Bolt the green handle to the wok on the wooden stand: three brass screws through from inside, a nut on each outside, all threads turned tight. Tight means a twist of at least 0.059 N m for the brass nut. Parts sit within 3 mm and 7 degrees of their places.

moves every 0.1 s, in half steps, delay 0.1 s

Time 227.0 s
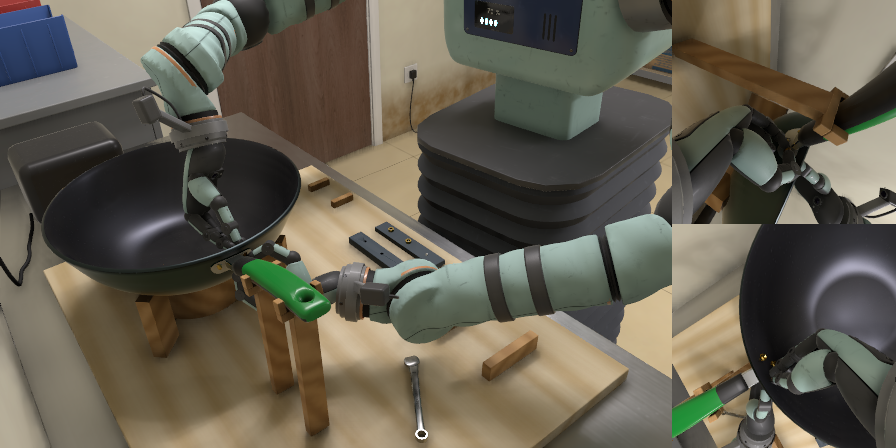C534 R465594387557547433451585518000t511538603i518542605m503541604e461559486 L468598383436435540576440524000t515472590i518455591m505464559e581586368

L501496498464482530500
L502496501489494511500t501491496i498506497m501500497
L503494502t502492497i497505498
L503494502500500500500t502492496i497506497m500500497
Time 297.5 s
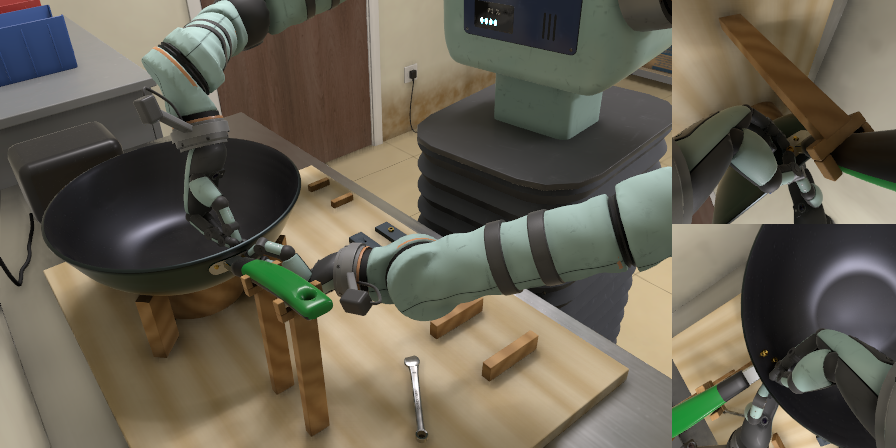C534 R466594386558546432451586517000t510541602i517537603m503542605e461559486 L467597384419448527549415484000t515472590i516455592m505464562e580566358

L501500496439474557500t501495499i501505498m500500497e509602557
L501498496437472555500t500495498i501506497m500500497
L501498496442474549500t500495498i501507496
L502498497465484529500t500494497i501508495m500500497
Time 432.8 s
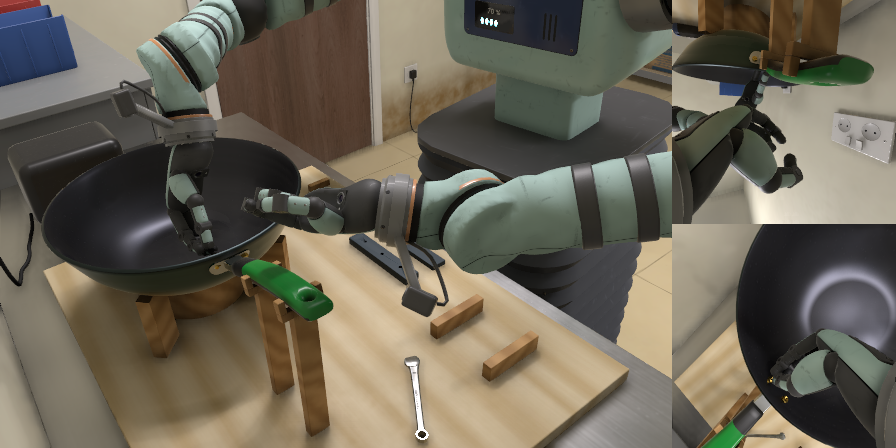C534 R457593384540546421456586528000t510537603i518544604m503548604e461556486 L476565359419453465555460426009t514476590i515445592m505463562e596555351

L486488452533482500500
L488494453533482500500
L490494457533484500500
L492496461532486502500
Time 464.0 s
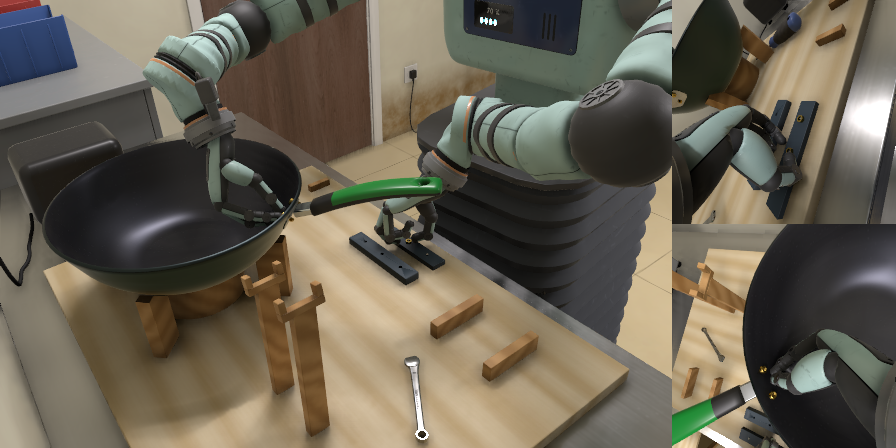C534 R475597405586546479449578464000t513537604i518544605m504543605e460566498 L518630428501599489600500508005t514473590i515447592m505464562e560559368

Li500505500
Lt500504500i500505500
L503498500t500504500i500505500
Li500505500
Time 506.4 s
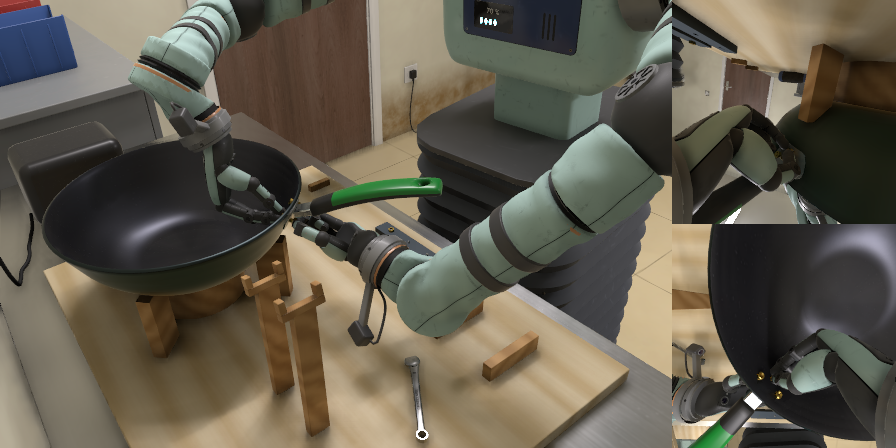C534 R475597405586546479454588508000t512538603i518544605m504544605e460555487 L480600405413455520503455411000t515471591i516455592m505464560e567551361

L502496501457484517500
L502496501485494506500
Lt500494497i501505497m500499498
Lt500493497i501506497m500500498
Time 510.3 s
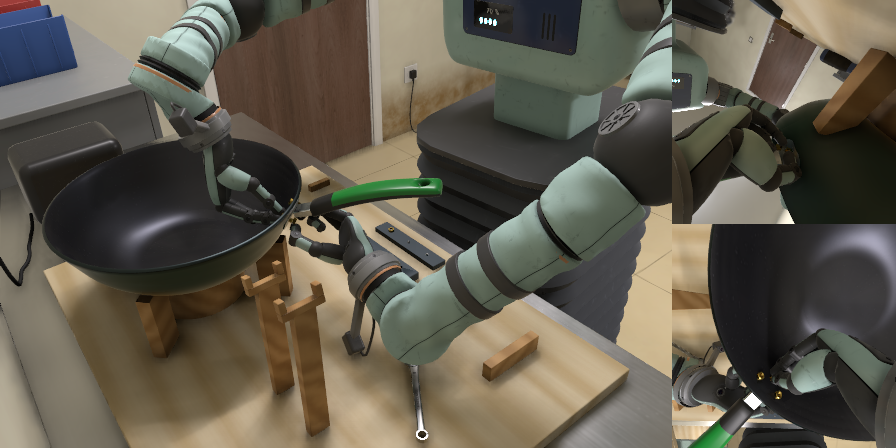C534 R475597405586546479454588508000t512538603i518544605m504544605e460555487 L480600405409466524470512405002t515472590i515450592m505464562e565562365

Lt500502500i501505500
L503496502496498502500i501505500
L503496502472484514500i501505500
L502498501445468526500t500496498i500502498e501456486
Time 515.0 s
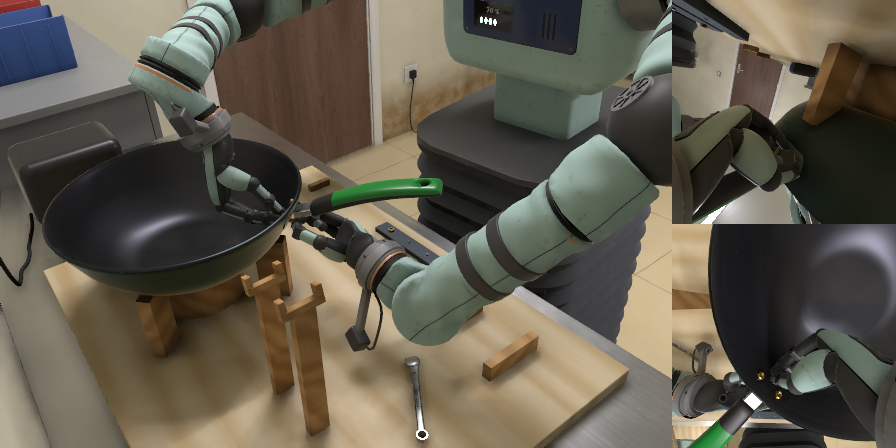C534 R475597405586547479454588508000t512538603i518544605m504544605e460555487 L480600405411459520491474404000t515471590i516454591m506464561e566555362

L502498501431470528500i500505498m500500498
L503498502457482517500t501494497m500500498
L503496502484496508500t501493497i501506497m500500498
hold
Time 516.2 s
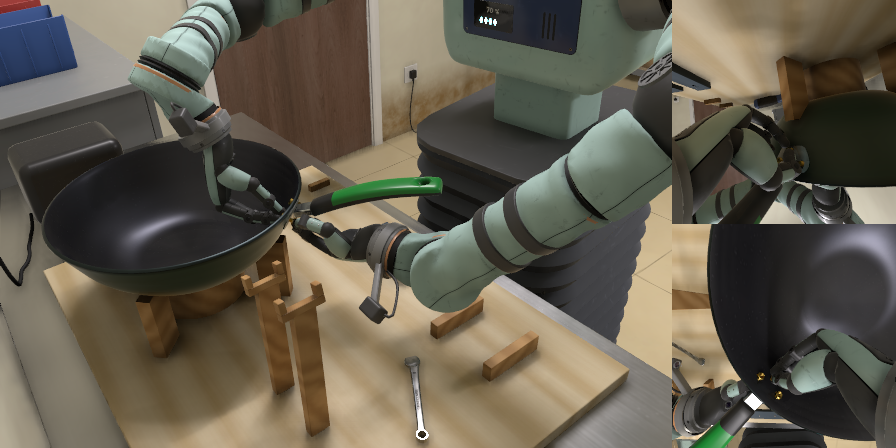C534 R475597405586546479454588508000t512538603i518544605m504544605e460555487 L480600404415452523517435426000t516471590i517453592m506463557e569550359

L503494500570532471500t500503500i499496500
L504496498570534468500t499500500i499496500m500500501
L504496501571538466500m500500503
L504496501566536470500m500500504
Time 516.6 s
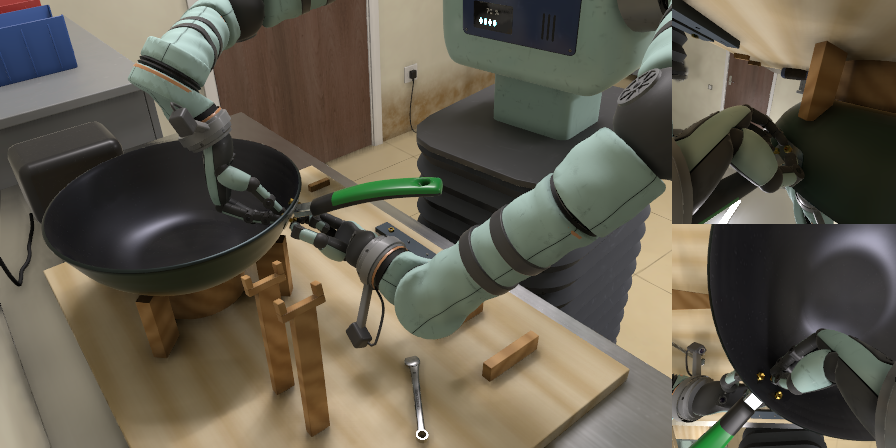C534 R475597405586546479454588508000t512538603i518544605m504544605e460555487 L480599404411460520488478403007t516475590i515448592m506464557e566556362

L504498501539522482500m500500504
L503498500515508494500
hold
hold
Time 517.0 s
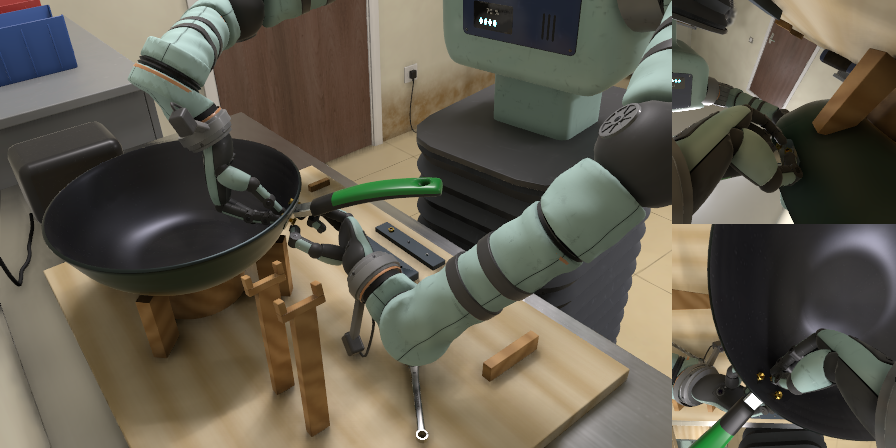C534 R475597405586546479454588508000t512538603i518544605m504544605e460555487 L480600404409466525470512405007t515474590i515447592m506464562e565563365

hold
hold
hold
hold
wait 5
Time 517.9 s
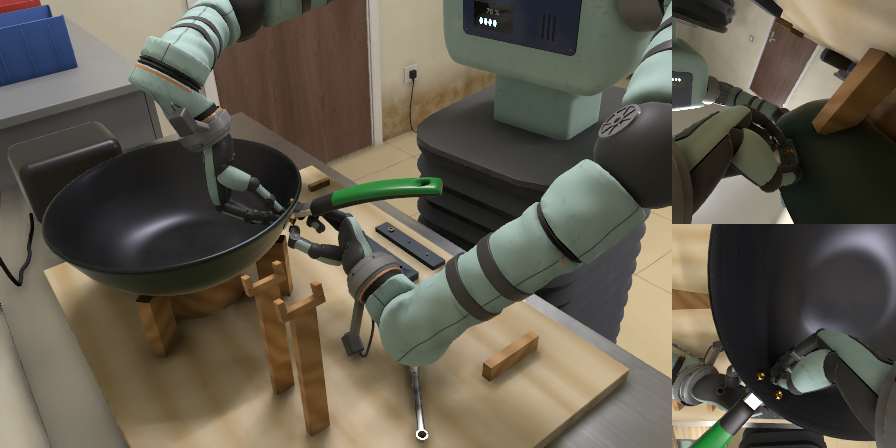C534 R475597405586546479454588508000t512538603i518544605m504544605e460555487 L480600404409466524470512405007t515474590i515447592m506464562e565563365

L504496501t499496500i500505500
L505496504
Lt500496500i501506500
Lt500499500i501506499
Lt500502500i501506499
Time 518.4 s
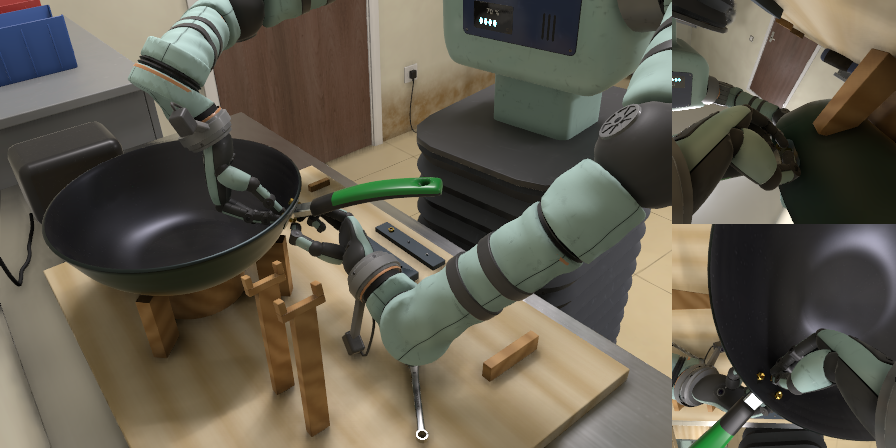C534 R475597405586546479454588508000t511538603i518544605m504544605e460555487 L480600405409466524470512405001t514471591i515452592m506464562e565563365

L503496500495496504500t500501499i500501499
L502496501469482514500t501497498i501502498
L502498501443468525500m500500498e501454486
L503500502433464532500t500496499i500504499
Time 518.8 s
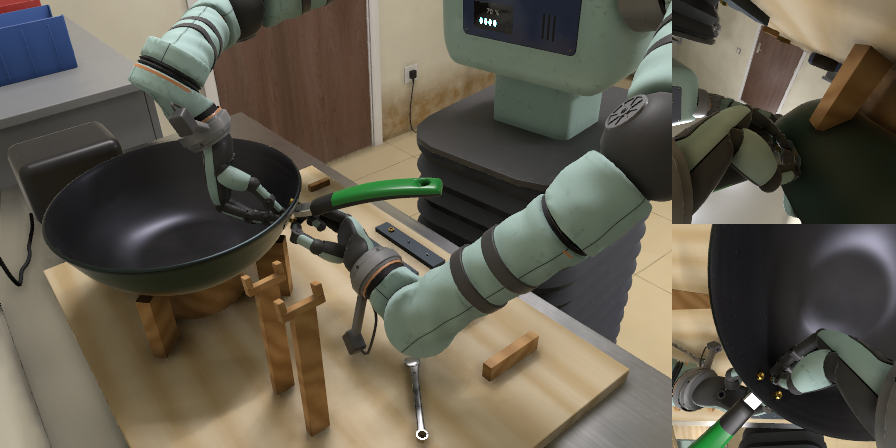C534 R475597405586546479454588508000t512538603i518544605m504544605e460555487 L480600405410463521479495402000t515472590i516454591m506464562e565561364

L503500502427466532500t500496499m500500497
L502498501426468531500i500505498
L502498501431472528500t500494498i501506497m500500497e507474490
L502496501457484517500
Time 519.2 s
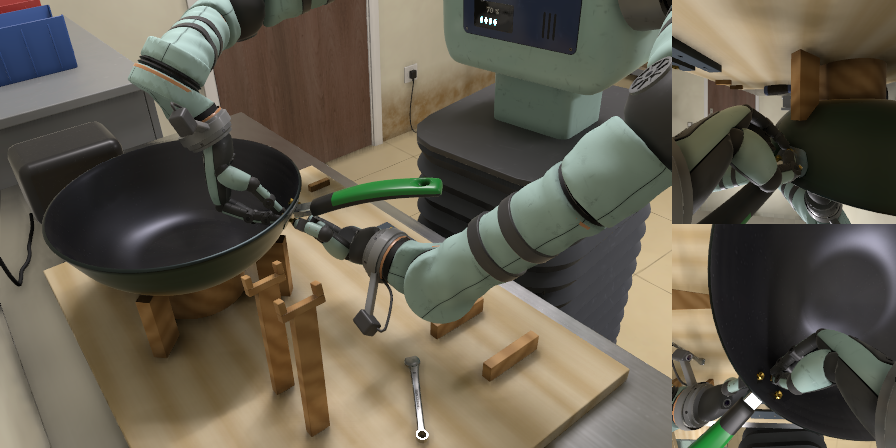C534 R475597405586546479454588508000t512538603i518544605m504544605e460555487 L480600405414453521511443418000t515472590i516455592m506464559e567552360

Lt500492497i501507496m500500498
hold
L502494501499500502500t500491496i502509495m500500498
hold
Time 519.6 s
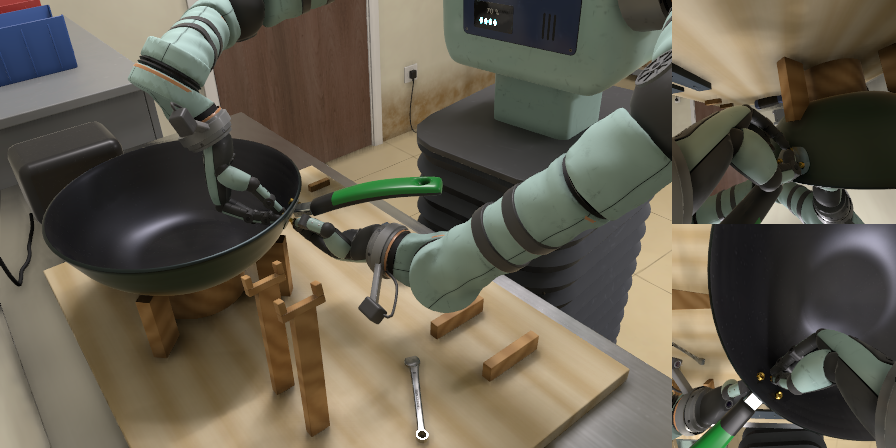C534 R475597405586546479454588508000t511538603i518544605m504544605e460555487 L480600405416452524517434427000t515471591i516454592m506463556e568550360

Lt500490495i502510494m500500498
Lt500492496i502508495
Lt500497499i500503499m500500501
L503494500t500501500i499500500
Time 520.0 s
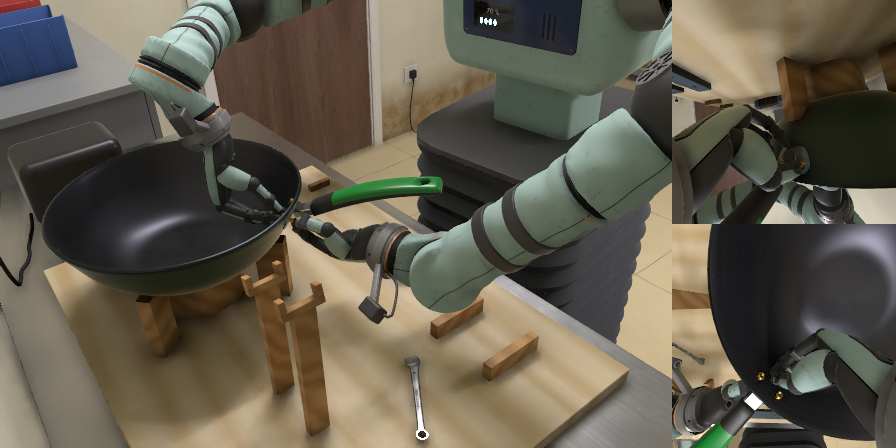C534 R475597405586547479454588508000t511538603i518544605m504544605e460555487 L480600405416452524517434427000t516471591i518455592m506463555e568550360

L501494498t500502500i498498500
L500494500504500498500t500503500i499498500
L502494501531512489500t499504500i499497500
L503494500561524476500t499505500i499496500
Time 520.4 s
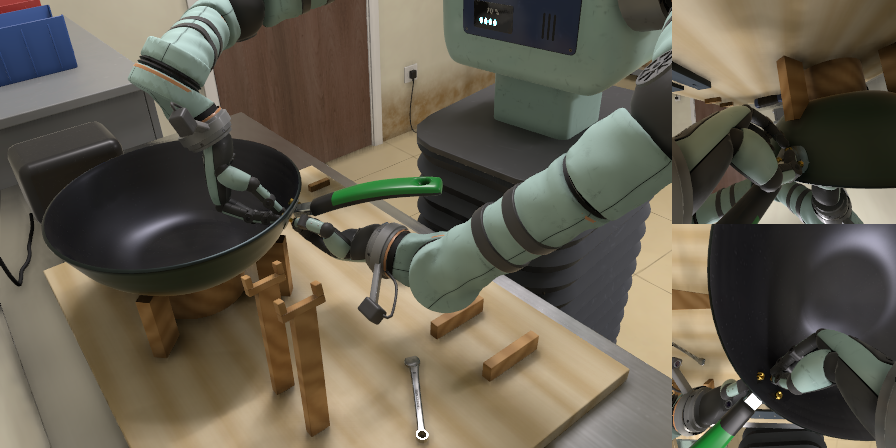C534 R475597405586547479454588508000t512538603i518544605m504544605e460555487 L480600405415452522512442420003t516473590i515452592m506463556e568551360

L503496500572532469500t499505501i499496500
L504496501572536469500t500501500
L506496499571538466500t500498500i500498500m500500503
L504498498564536469500m500500504
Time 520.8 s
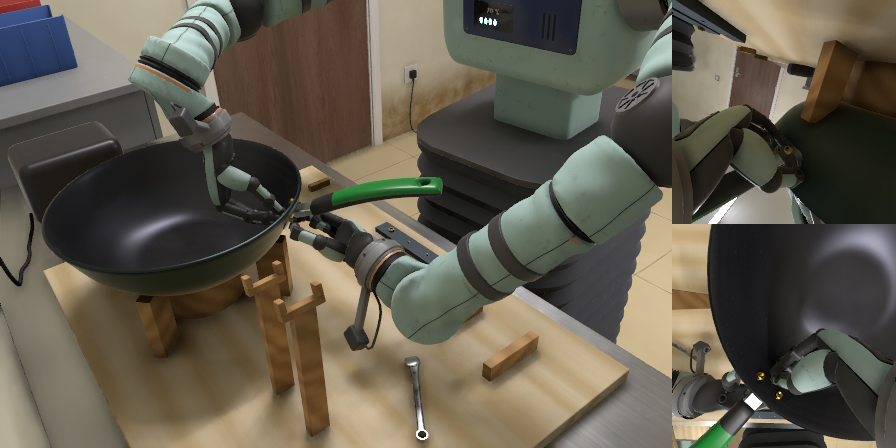C534 R475597405586547479454588508000t512538603i518544605m504544605e460555487 L480599404410461521484486402008t515476591i515448592m506463556e566556362

L503498500539522482500m500500505
L504496501515508494500
L504496501
Lm499500501
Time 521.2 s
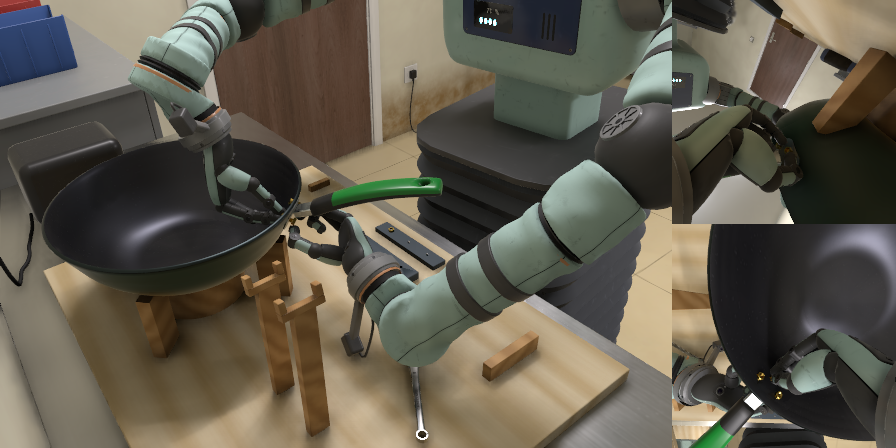C534 R475597405586546479454588508000t512538603i518544605m504544605e460555487 L480600404409466525470512405007t515474591i515447592m506464561e565563365

hold
Lm500500501
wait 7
L503496502t499496500i500506500
hold
L503496502t500496500i501506500
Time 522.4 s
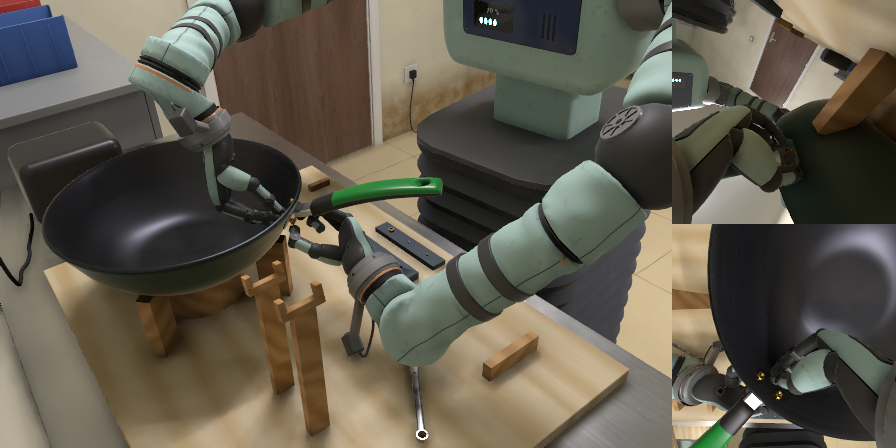C534 R475597405586546479454588508000t512538603i518544605m504544605e460555487 L480600404409466524470512405005t515474591i515448592m506464562e565564365

Lt500497500i501506499
Lt500501499i500502498
L503496502496496502500t501498498i501503497m500500499
L502498501470482513500m500500498e496472492
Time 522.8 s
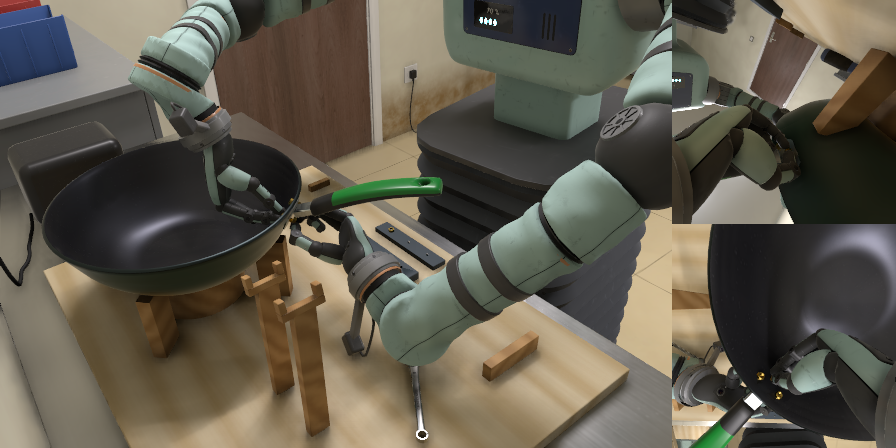C534 R475597405586547479454588508000t511538603i518544605m504544605e460555487 L480600405409466524470512405000t514471591i516454592m506464562e565563365

L502498501442468526500t501495498i501503499m500500497
L503498502430464532500t500495498i500504499
L502498501429466534500i500505498m500500497
L502498501427468532500t500494498i501506498
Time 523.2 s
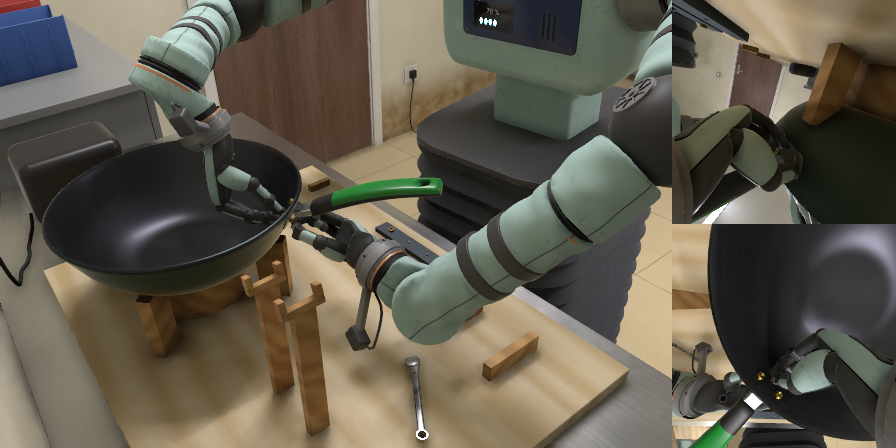C534 R475597405586546479454588508000t511538603i518544605m504544605e460555487 L480600405411459520491474404000t515471590i516454591m506464560e566555362

L502498501431472528500i501506497m500500497e506474492
L502498501457484517500t500493497i501507496
L502496501485494506500t500492497i501508496m500500498
Lt500491496i502508495m500499498
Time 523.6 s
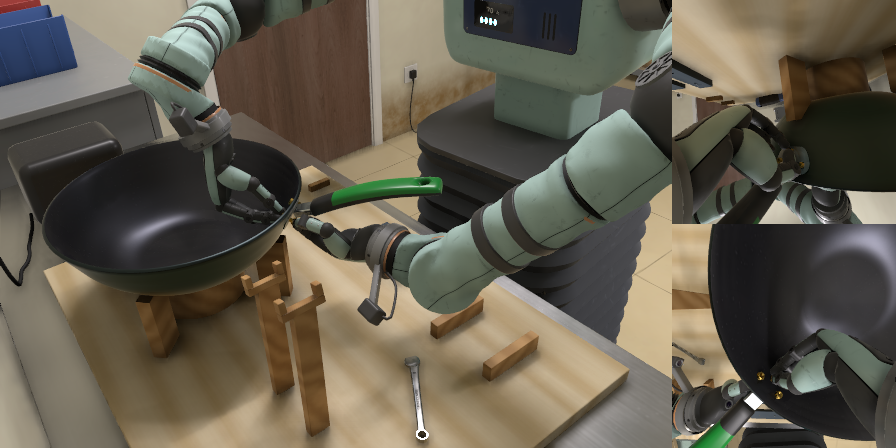C534 R475597405586547479454588508000t511538603i518544605m504544605e460555487 L480600405416452523517435426000t516471590i516455592m506464557e568550360

L502496501499500502500
Li502510494m500499498
hold
Lt500493496i499507496
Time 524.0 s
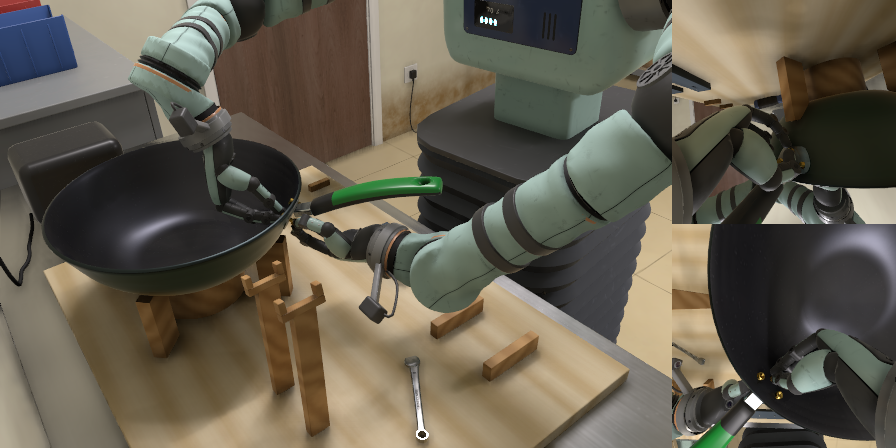C534 R475597405586547479454588508000t511538603i518544605m504544605e460555487 L480600405416451523518434427000t515471591i517455592m506462554e568550360

L502494501t501497499i502503499
L503492500t501500500i503500500m500500501
Lt501501500i502499500
L500494500504502498500t500503500i501498500
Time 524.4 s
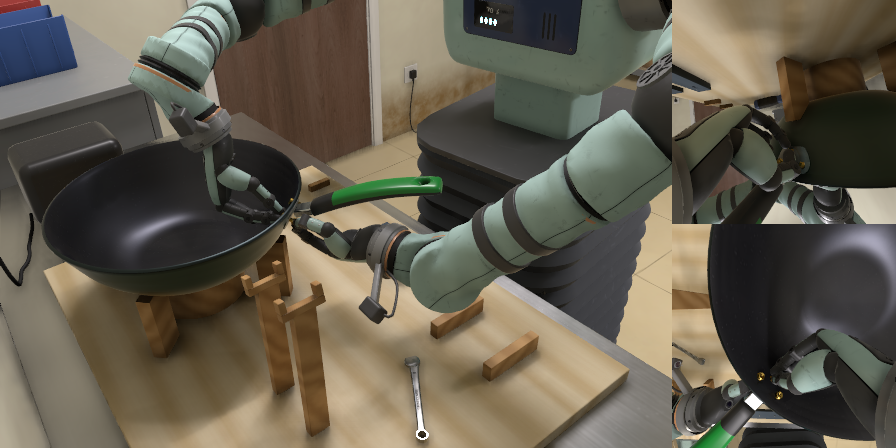C534 R475597405586546479454588508000t511538603i518544605m504544605e460555487 L480600405416451523518434427000t516471590i518455592m506462554e568550359

L500494500533512487500t499504500i501497500
L503494500559524475500t499505500i500493500m500501502
L503496500570532471500i500493500
L504496501572536469500t499500500i499496500m500501503
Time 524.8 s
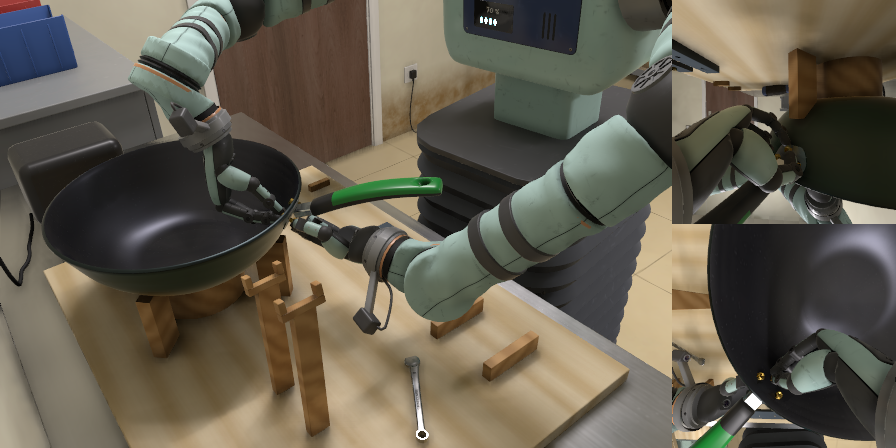C534 R475597405586547479454588508000t511538603i518544605m504544605e460555487 L480599404413455520505452412005t516474590i519451592m506463555e568552360

L503496500571536466500i498499500m500500504
L504498498566536467500m500500504
L506498499540524480500i498500500m500500504
Li498500500
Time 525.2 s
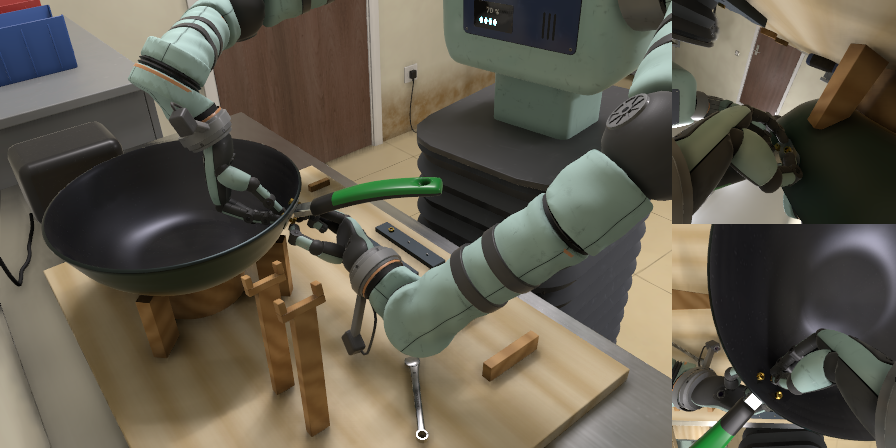C534 R475597405586547479454588508000t511538603i518544605m504544605e460555487 L480600404409465523473505404007t515474590i517447592m506463559e565562364

L503496500503500500500
hold
hold
hold
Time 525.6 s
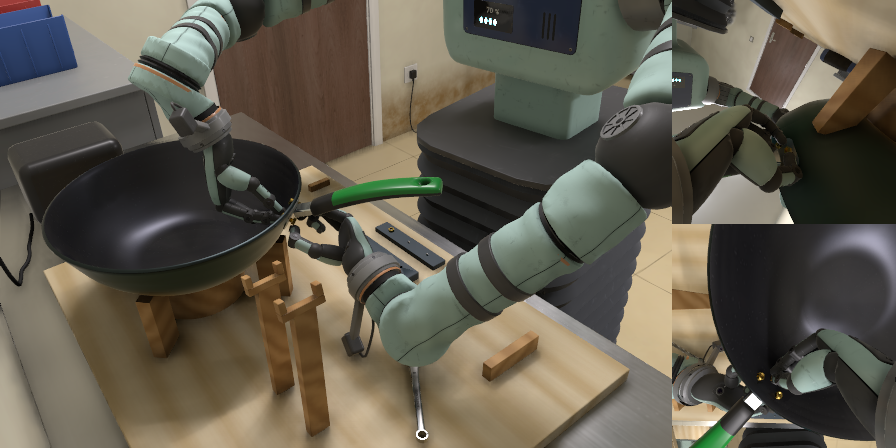C534 R475597405586546479454588508000t511538603i518544605m504544605e460555487 L480600404409466524470512405007t515474590i515447592m506464562e565563365

hold
Lm500500501
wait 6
L503496502t500496500i500505500
L504496505
Lt500496500i500505500
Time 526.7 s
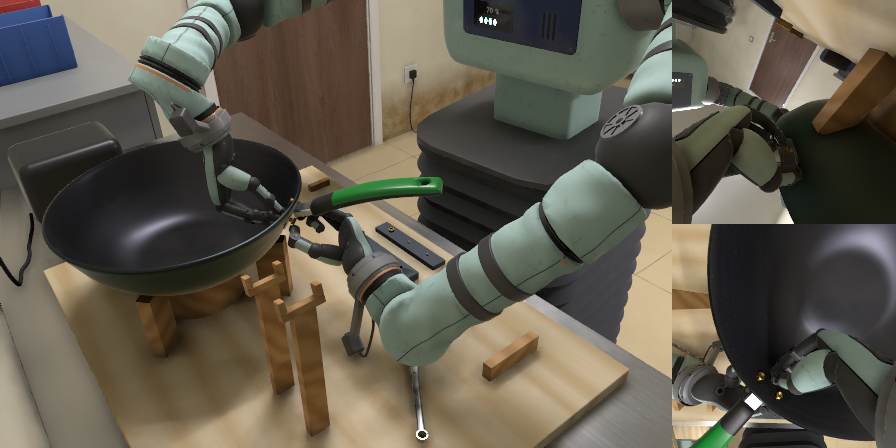C534 R475597405586546479454588508000t511538603i518544605m504544605e460555487 L480600404409466524470512405006t515474590i515448592m506464563e565563365

Lt500499500i501505500
Lt500502500i501505500
L503496500496496502500i501505500
L502498501471482515500t500497498i500502498m500500499
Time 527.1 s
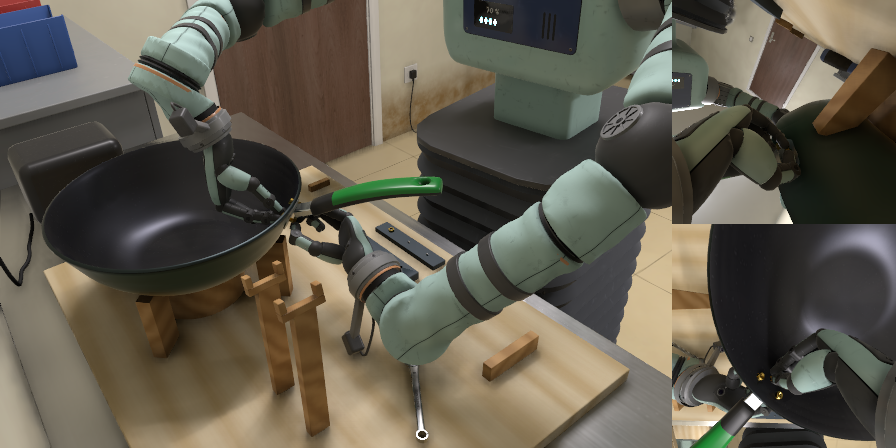C534 R475597405586546479454588508000t511538603i518544605m504544605e460555487 L480600405409466524470512405000t515472591i516454592m506464563e565563365

L502498501444468527500i500502497m500500498e499454484
L503498500431464531500t500494498i500504497m500500497
L503498500429466531500t500494498i501505498
L502498501426468531500t501494498i501506498m500500497
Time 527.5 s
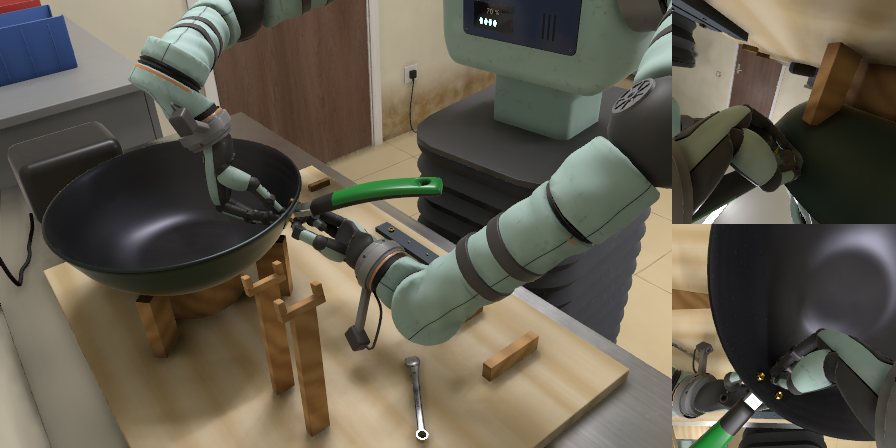C534 R475597405586546479454589508000t511538603i518544605m504544605e460556487 L480600405411458519495468405000t515471590i516455591m506463560e567553361

L502498501430472529500t501493498i501507497
L503496502457484517500t501492497i501507496m500500497
L503496502485494506500
Lt500491495i502508495m500500497
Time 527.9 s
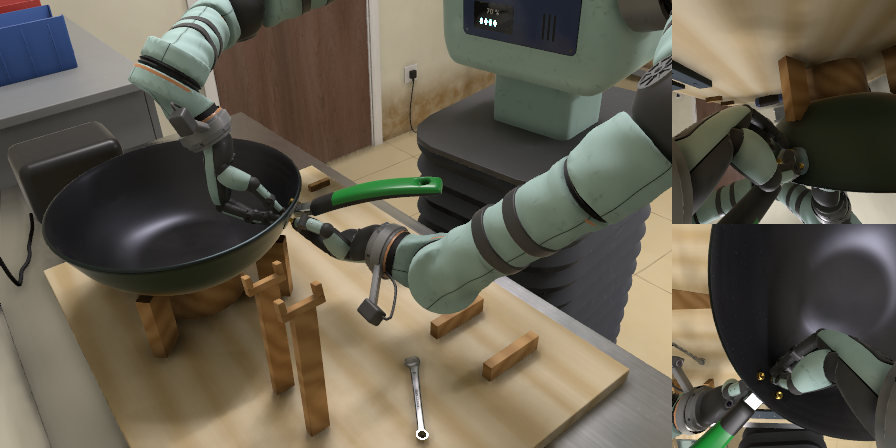C534 R475597405586547479454588508000t511538603i518544605m504544605e460555487 L480600405415452523517435426000t515471591i516455592m506463558e569550359

hold
Lt500492496i501507496
L503494500t500498499i500502499m500500501
L501494498t500501500i499500500
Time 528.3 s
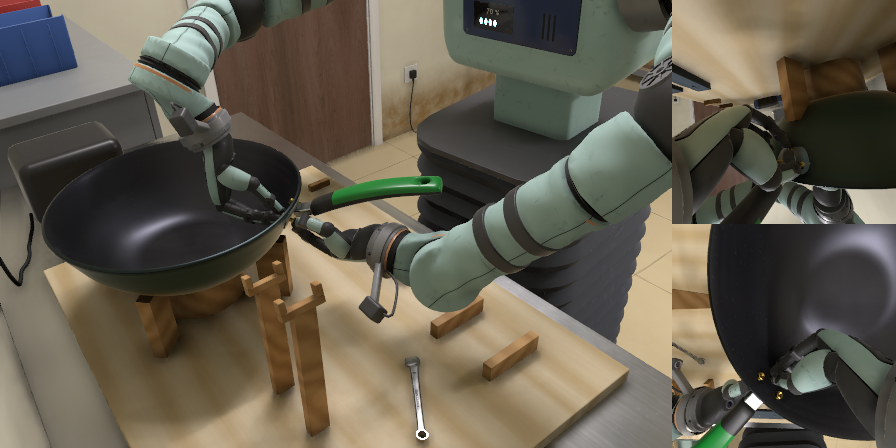C534 R475597405586546479454588508000t511538603i518544605m504544605e460555487 L480600405416452523518434427000t515471591i516455592m506463555e569551359

Lt500502500i500499500
L503494500504502498500t500503500i500498500
L503494500531512489500t500504501i500497500
L503494500560524478500t499506501i499495500
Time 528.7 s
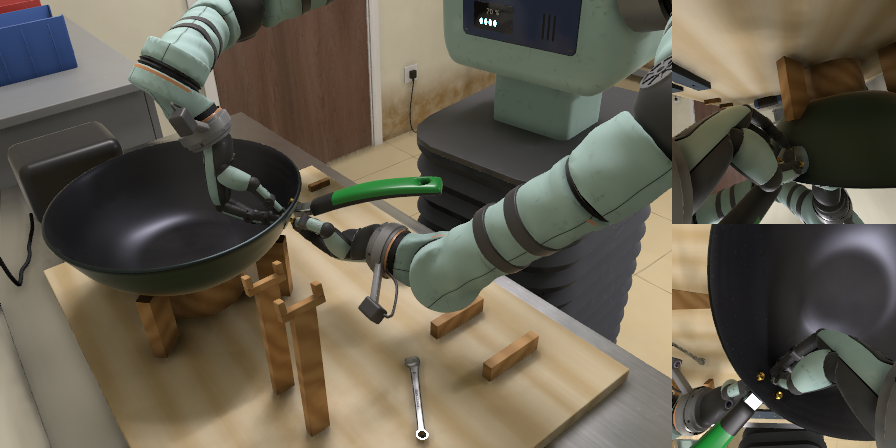C534 R475597405586546479454588508000t511538603i518544605m504544605e460555487 L480600405415452523517435426001t516472590i516454592m506463556e569550359

L503494500570532471500t500504500
L503496500573536468500t500501500i499497500
L503496500571538466500t500498500i500497500m500500503
L504498501564536469500i500498500m500500504
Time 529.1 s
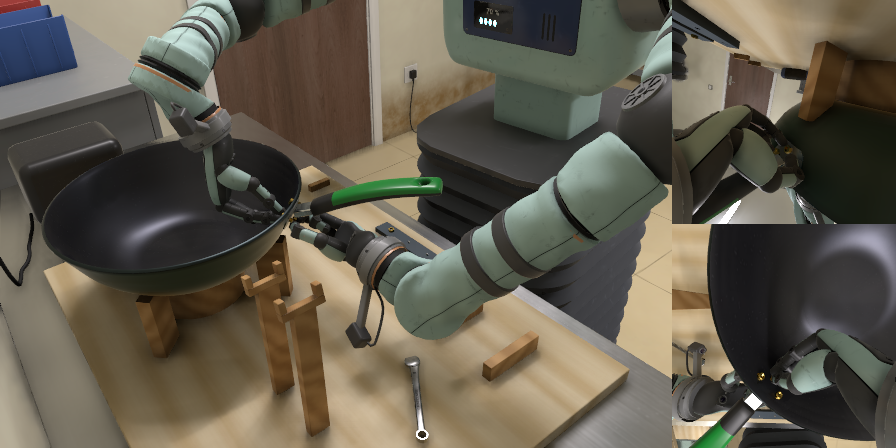C534 R475597405586547479454588508000t512538603i518544605m504544605e460555487 L480599404410461521484486402008t515476591i515449592m506463556e566559363

L504498501540522480500m499500505
hold
hold
Lt499499499m500500501
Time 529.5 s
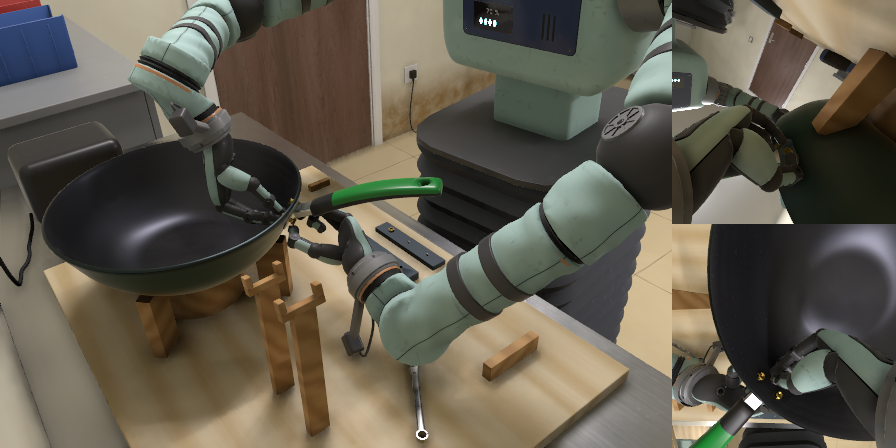C534 R475597405586546479454588508000t512538603i518544605m504544605e460555487 L480600404409466524470512405007t515475591i515447592m505464561e565564365

hold
hold
hold
hold
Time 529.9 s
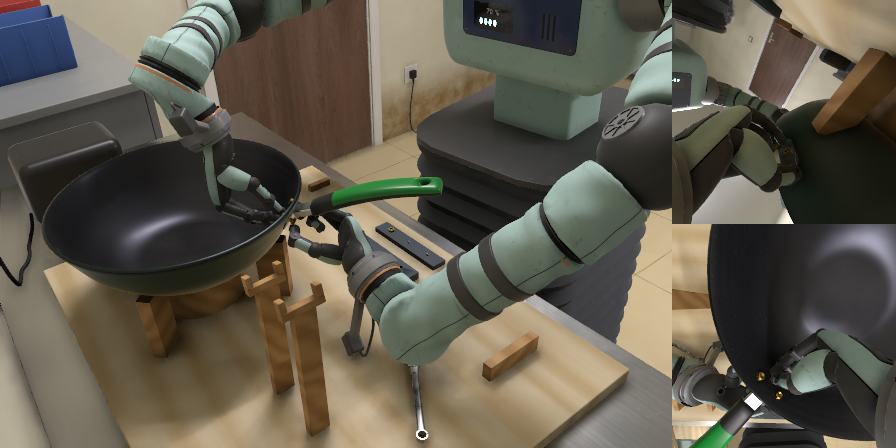C534 R475597405586546479454588508000t512538603i518544605m504544605e460555487 L480600404409466524471512405006t515474590i515447592m505464562e565564365

hold
hold
hold
hold
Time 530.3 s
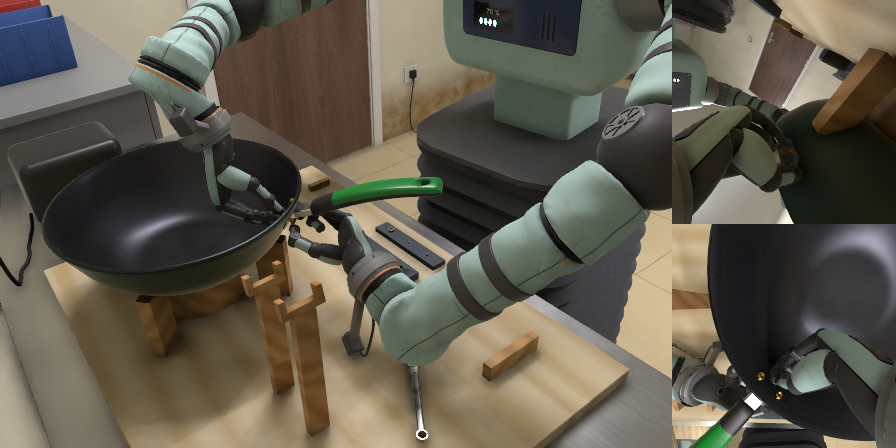C534 R475597405586546479454588508000t512538603i518544605m504544605e460555487 L480600404409466524471512405006t515474590i515447592m505464562e566564365

hold
L504496501t500498500i500505499
Lt500497500
L503496502i501505500
Lt500497500i501505500
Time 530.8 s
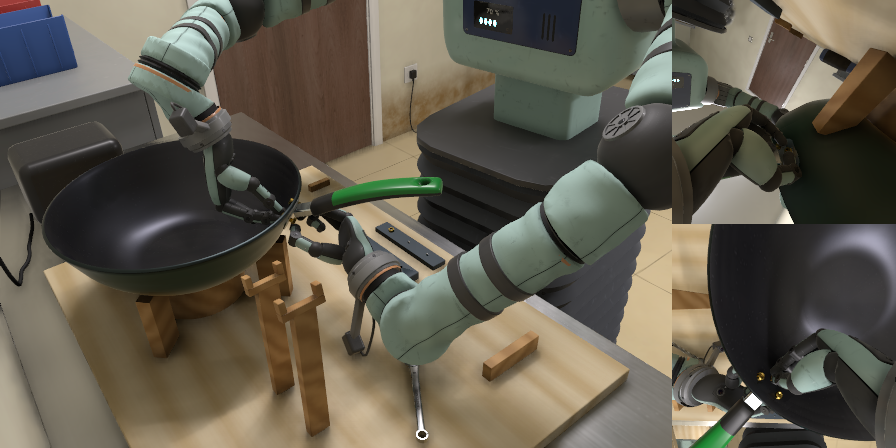C534 R475597405586546479454588508000t512538603i518544605m504544605e460555487 L480600404409466524471512405003t515472590i515450592m505464562e566563365

Lt500500501i501505500
L504496501496498502500t500502500i500505500
L504498501472484514500t500499499i500501499e496474495
L502498501444470527500t500496498i500502498m500500499
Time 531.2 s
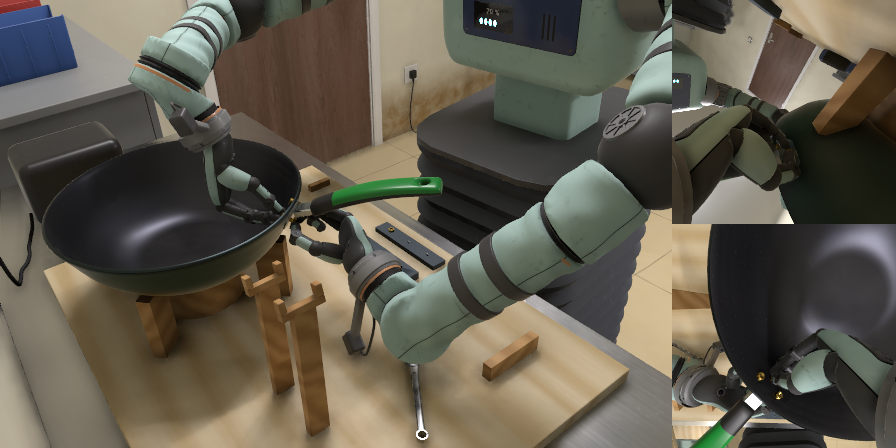C534 R475597405586546479454588508000t511538603i518544605m504544605e460555487 L480600405409466524471510405000t515472591i516455592m505464562e566563364

L502498501430464532500i501502497m500500498
L502498501428464531500i501504498m500500497
L502498501427468532500t501495499i501505498
L502498501430472529500t501495498i501506498m500500498
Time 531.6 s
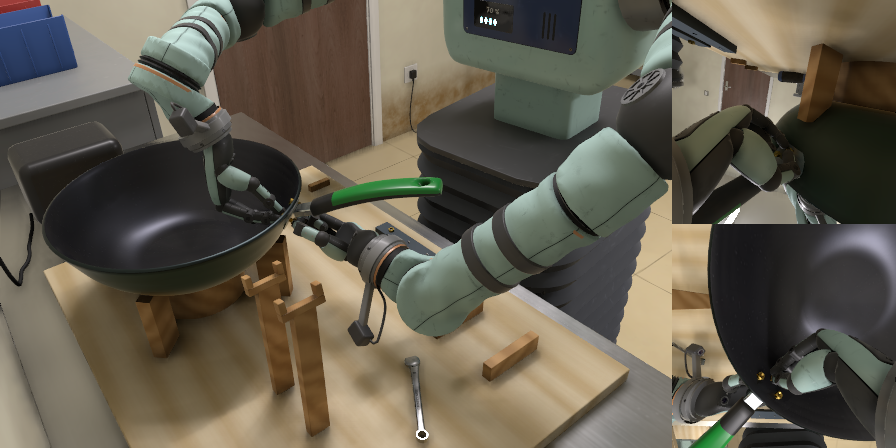C534 R475597405586546479454588508000t511538603i518544605m504544605e460555487 L480600405412457519499461408000t515471590i516454591m505464560e567553361

L502498501457482517500t501494498i501506497m500500498
hold
Lt500492497i501508496m500500497
Lt500492496i501508495
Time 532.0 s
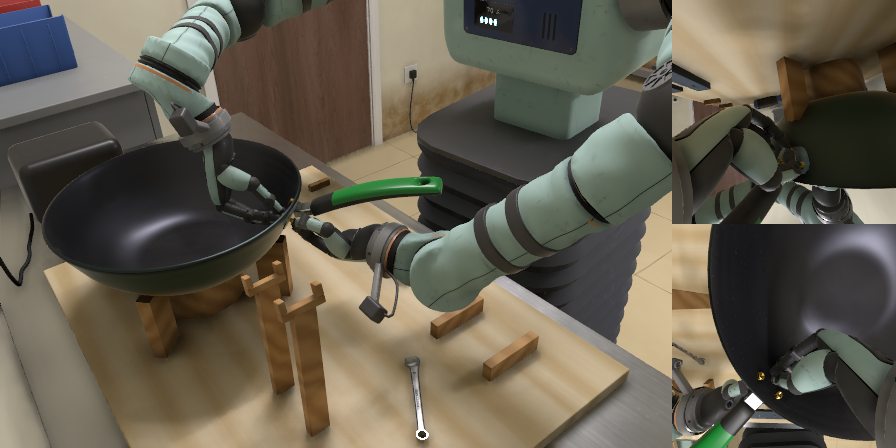C534 R475597405586547479454588508000t511538603i518544605m504544605e460555487 L480600405415452523518434427000t516471591i516454592m505464558e569551359

Lt500493497i501507496
L502494501499500502500t500498499i500502499m500500501
L503494500t500501500i500499500m500500502
L501494498t500502500i500498500
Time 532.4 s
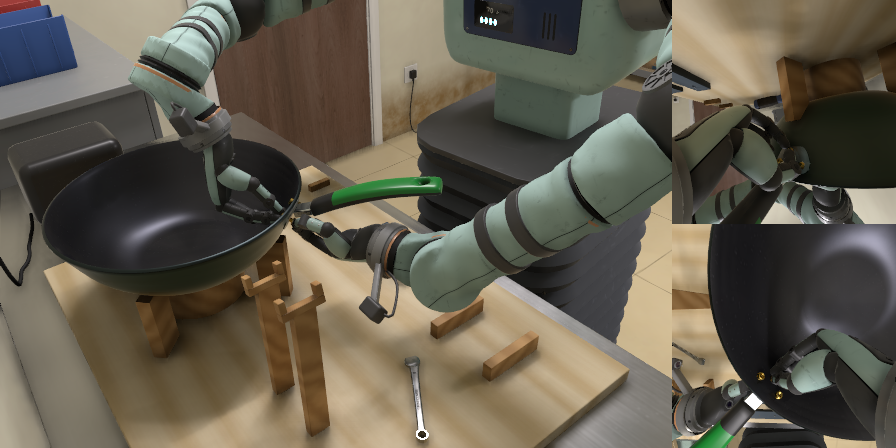C534 R475597405586547479454588508000t511538603i518544605m504544605e460555487 L480600405416452523518434427000t516471591i516454592m505464556e569551359

L500494500504502498500t500503500i500498500
L502494501533514487500t500504500i500497500
L504494501559526475500t500505500i500496500e483516512
L503496500570532471500i500496500
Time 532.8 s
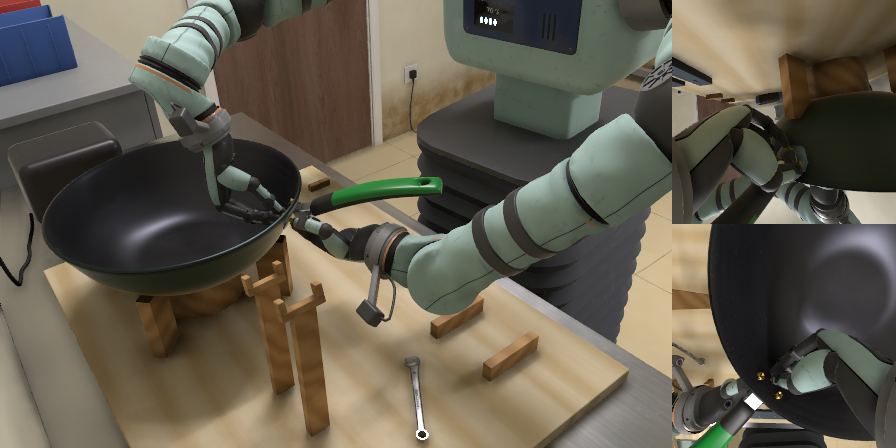C534 R475597405586547479454588508000t512538603i518544605m504544605e460555487 L480599405415453522512442420003t516473590i516452592m505463557e569552360

L503496500573534467500t499500500i499496499m500500501
L504496498571536466500t499498500m500500503
L506496499564536469500i499499500m500500504
L504498501539522482500
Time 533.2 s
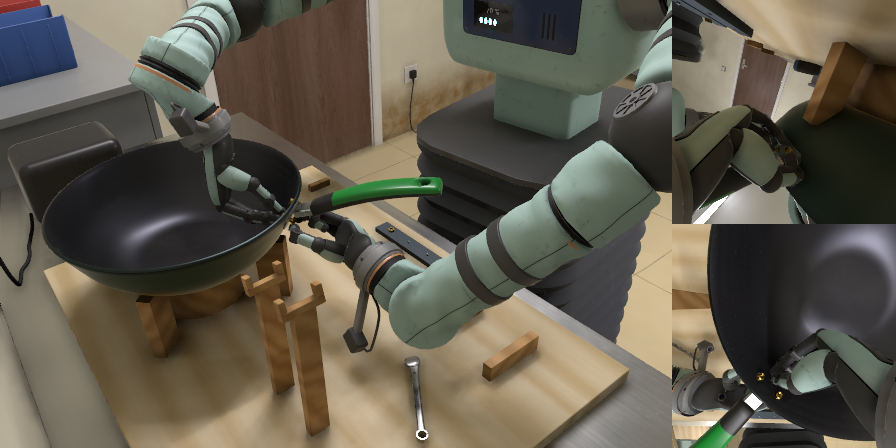C534 R475597405586547479454588508000t511538603i518544605m504544605e460555487 L480599404410463521480493402008t516475590i515447591m505464558e566559363

L504498501515508494500t499499500m500500502
hold
Lm500500501
hold
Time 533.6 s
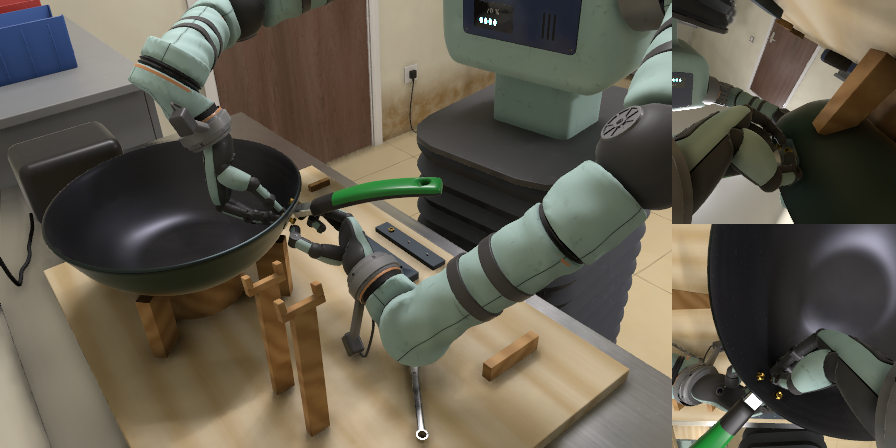C534 R475597405586547479454588508000t511538603i518544605m504544605e460555487 L480600404409466525470512405006t515474590i515447592m505464562e565564365

hold
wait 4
L502496501t500497500i500504500
Lt500496500i500505500
L503496502i500506500
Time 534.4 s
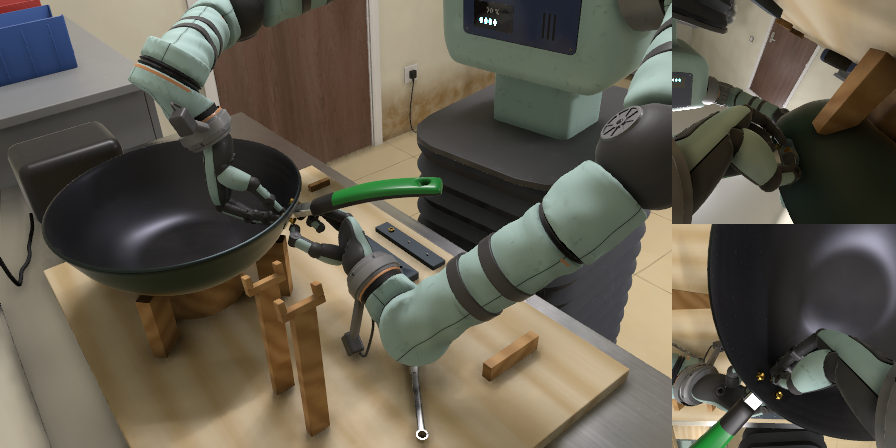C534 R475597405586546479454588508000t512538603i518544605m504544605e460555487 L480600404409466524470512405004t514473590i515448592m505464562e565564365

Lt500497500i501506500
Lt500502500i501506499
L503496502495496504500t500501499i500502499
L502496501471482515500t501497498i501503497m500500499
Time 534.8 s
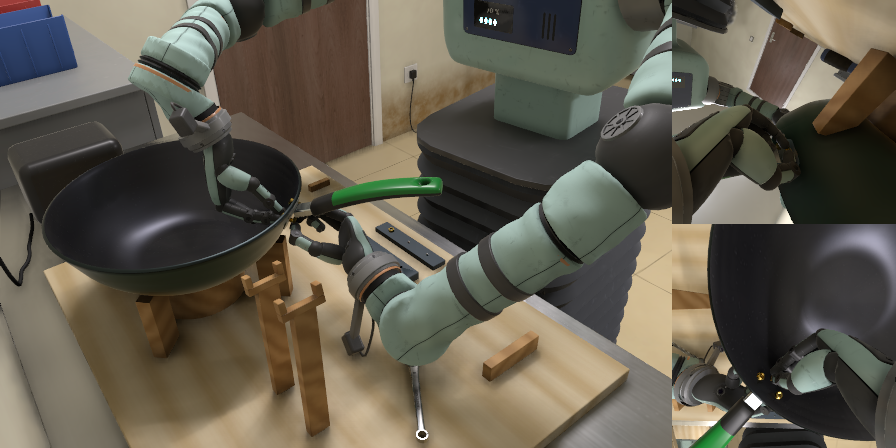C534 R475597405586546479454588508000t511538603i518544605m504544605e460555487 L480600405409466524470512405000t514472591i516454592m505464562e565564365

L502498501445468526500m500500498e502456484
L502500501431464531500t501495498i501504498m500500497
L502498501427466532500t500496499
L502498501426468531500t500495498m500500497
